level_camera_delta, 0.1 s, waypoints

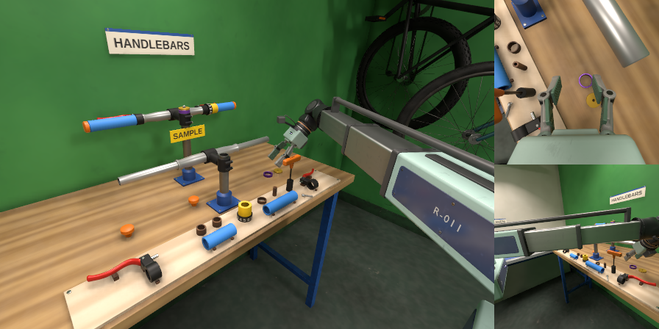R 117 364 847, -63 76 -18, -29 -1 96, 54. Base. Camera 1242, 1 42 91, 100 -3 0

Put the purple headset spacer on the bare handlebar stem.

R511525524497507507500 B500500500
